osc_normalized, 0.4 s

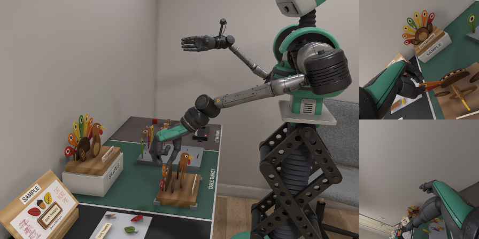R 471 -200 458, 16 99 -1, 99 -16 -5, 96, tips 15 -12 123, 21 106 124, 4 106 125, -13 107 122, -28 104 102. L 431 466 142, 7 10 -99, -99 -10 -8, 14, tips 15 -32 125, 24 -61 126, 6 -61 125, -10 -40 66, -22 -39 59. Base. Camera 202 1407 589, 19 -93 -30, -98 -21 5

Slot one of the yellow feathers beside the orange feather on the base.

[0.000, 0.000, 0.000, 0.000, 0.000, 0.000, -1.00, 0.000, 0.000, 0.000, 0.000, 0.000, 0.000, 0.000, 0.000, 0.000, 0.000, 0.000, 0.000, 0.000, 0.000, 0.000, 0.142, -0.396, 0.137, 0.252, 0.052, -0.020, 0.71, 0.000, 0.000, 0.000, 0.000, 0.000, 0.000, 0.000, 0.000, 0.000, 0.000, 0.000, 0.000, 0.000, 0.000, 0.000, 0.000, 0.000, 0.000]
